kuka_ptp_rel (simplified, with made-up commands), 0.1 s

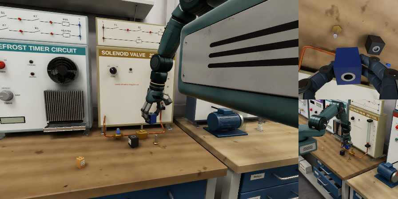R joints 35 -58 69 80 1 19 -93, 571 84 126, 20 9 -98, -41 91 0, 26, tips 0 -21 122, 10 20 123, -10 20 123. Torso joints 823. Camera -13 267 313, 94 -28 -18, -28 -96 3

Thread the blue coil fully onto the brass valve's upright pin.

PTP_REL {A1 -4.18, A2 5.02, A3 2.34, A4 -6.21, A5 -0.82, A6 3.72, A7 2.62}
GRIP(11.4)
